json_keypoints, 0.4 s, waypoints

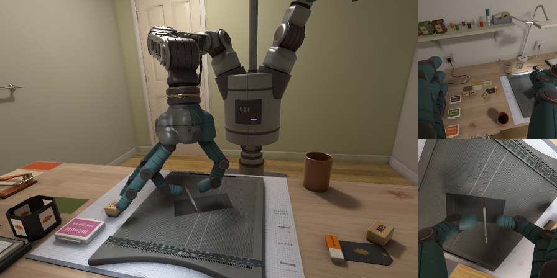R 918 -40 811, 14 4 -99, 58 -81 5, 40, tips 0 -36 208, 37 163 207, 0 32 209, -37 163 208. L 715 356 1291, 93 -5 -37, -8 -99 -8, 202, tips 0 120 232, 37 -117 234, 0 -117 234, -37 -117 234. Camera 1368 179 1120, -90 -32 -31, -31 95 -5
{"right": {"points": [901.0, -45.6, 929.3, 901.1, -16.0, 809.3, 935.6, -64.4, 812.2], "thumb": [0.0, -36.3, 208.3], "index": [36.8, 163.5, 207.1], "middle": [0.0, 31.5, 209.4], "ring": [-36.8, 162.5, 207.6]}, "left": {"points": [603.7, 361.2, 1335.8, 706.0, 245.4, 1282.7, 724.0, 465.7, 1300.0], "thumb": [0.0, 119.6, 231.8], "index": [36.8, -116.9, 234.5], "middle": [0.0, -116.9, 234.5], "ring": [-36.8, -116.9, 234.5]}}

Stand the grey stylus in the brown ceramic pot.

{"right": {"points": [901.9, -44.1, 926.7, 902.2, -17.1, 806.7, 934.2, -60.9, 809.2], "thumb": [0.0, -35.0, 207.8], "index": [36.9, 164.5, 206.2], "middle": [0.0, 32.8, 210.3], "ring": [-36.9, 163.7, 206.9]}, "left": {"points": [603.8, 361.3, 1335.6, 706.0, 245.5, 1282.4, 724.2, 465.8, 1300.1]}}
